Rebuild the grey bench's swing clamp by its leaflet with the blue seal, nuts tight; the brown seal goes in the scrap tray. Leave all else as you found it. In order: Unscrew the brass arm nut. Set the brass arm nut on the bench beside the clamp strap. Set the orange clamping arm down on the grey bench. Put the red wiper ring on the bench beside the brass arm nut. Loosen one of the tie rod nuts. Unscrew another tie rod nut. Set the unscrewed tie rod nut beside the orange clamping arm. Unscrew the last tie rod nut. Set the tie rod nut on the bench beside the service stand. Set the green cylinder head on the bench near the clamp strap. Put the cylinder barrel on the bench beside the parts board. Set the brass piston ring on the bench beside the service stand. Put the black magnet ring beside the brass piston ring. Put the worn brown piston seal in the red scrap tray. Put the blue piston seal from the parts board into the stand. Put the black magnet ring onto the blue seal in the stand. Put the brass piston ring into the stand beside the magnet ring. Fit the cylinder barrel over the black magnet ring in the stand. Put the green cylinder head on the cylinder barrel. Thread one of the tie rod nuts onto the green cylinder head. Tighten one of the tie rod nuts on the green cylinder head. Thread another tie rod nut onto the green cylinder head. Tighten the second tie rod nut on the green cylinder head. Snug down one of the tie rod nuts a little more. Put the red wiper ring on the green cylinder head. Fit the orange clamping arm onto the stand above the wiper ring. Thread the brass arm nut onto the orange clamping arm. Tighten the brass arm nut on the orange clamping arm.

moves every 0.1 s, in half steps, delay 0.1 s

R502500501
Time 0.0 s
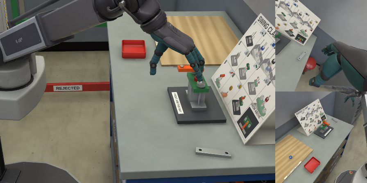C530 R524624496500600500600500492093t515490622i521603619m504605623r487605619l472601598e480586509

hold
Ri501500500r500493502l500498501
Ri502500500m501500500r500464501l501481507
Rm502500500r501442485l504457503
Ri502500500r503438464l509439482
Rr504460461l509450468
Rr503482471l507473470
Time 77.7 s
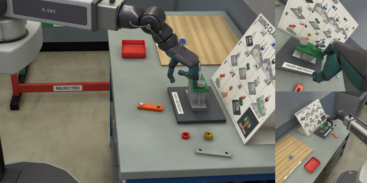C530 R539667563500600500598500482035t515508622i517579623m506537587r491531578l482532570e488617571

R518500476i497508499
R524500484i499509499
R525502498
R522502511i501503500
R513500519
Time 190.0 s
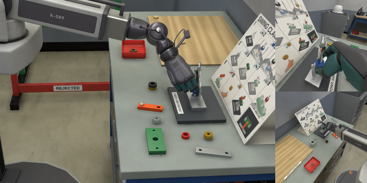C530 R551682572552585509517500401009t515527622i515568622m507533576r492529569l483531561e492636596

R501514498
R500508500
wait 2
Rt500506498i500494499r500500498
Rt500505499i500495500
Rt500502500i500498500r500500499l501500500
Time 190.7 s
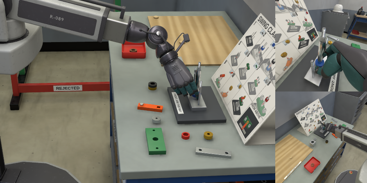C530 R551684572552585509517500401009t516527622i515568622m507533576r492529569l483531561e492638596

Rt500499500i501500500r500500501l499500500
Ri500501500r500500501l500500501
R501500498t500499500r499500500l500500501
R501490498t500499500i500501500r500500499l501500500
R501480498t500497500i500503500r500500499
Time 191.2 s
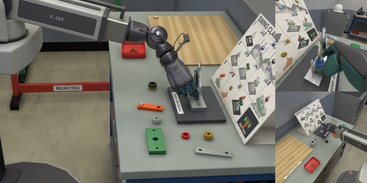C530 R550684572552585509517500401011t516526622i515570623m507533576r492529570l483531561e492638596

R501472498t500496500
R501466498t500495500i500504500m500501503r500500502l500500502
R501454498t500496500i500503500r500501503
R501440498m500501503r499502505
R501430498t500498500m499501503r499502505l500500505
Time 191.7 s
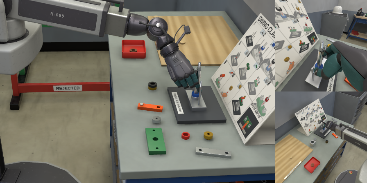C530 R550675572552585509517500401018t515521622i516574623m507534578r492529571l483531562e492631596

R501426498i500501500m499501503r499501505l500502507
R501424498m500501503l499502507
R501426498m500501503r500500502
R500432500500502500500m500501503
R495440503500506500500m500501503
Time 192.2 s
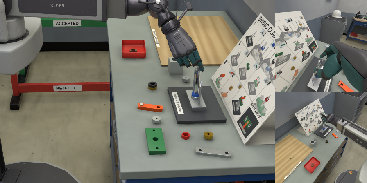C530 R550653572552585509517500401021t515519622i516576623m507535583r491531578l482532570e492611596

R480468511500514500500m500501503
R463500521500526500500
R446524533501538498500m500500502
R434540541500546500500
R427548548499552502500
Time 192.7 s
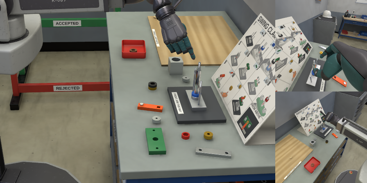C530 R542649577553585499497501400022t515519622i516576623m507536586r491531578l482532570e488609605

R429550555500552500500
R434552562502550501500
R441554565502546504500
R448560564500542503500
R457570556502536501500
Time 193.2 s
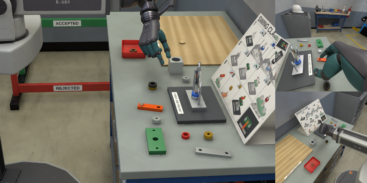C530 R521664594546584473449500414022t515519622i516576623m507536587r491531578l482532570e485623628

R472578539503524503500
R483580523503514503500
R492562509
R499538502502502501500
R500518500
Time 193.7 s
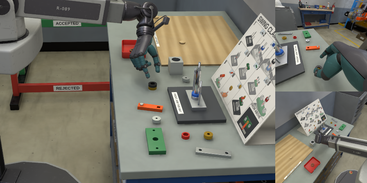C530 R514682601541584466436500423022t515519622i516576623m507536587r491531578l482532570e486637634

hold
hold
hold
R501510496
R502522494
R504530495
